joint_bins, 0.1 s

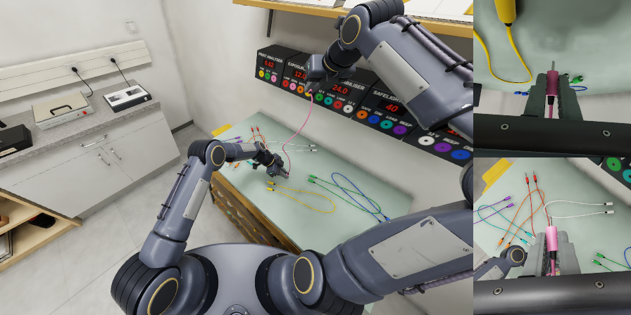R joints 14 13 38 69 -37 73 18, 552 -242 492, 58 1 -82, 0 -100 -2, 12. L joints -24 81 6 56 36 46 75, 508 -258 53, -19 -74 -65, 96 -26 2, 12. Torso joints 570. Base. Head 0 50. Camera 51 -2 740, 64 0 -77, 0 -100 0

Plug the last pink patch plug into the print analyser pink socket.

129 126 128 135 130 122 132 0 127 121 121 125 120 141 130 0 128 128 128 128 128 128
